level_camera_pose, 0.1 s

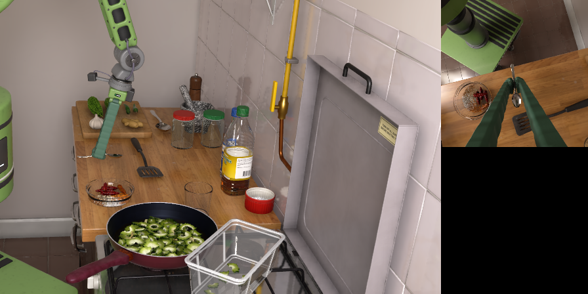R -301 825 1947, -24 97 -1, -11 -2 99, 4. Camera 906, 3 37 93, 100 -9 0
R425706737476597499489498599004

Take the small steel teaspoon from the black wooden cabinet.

R425704724477597495479500598000
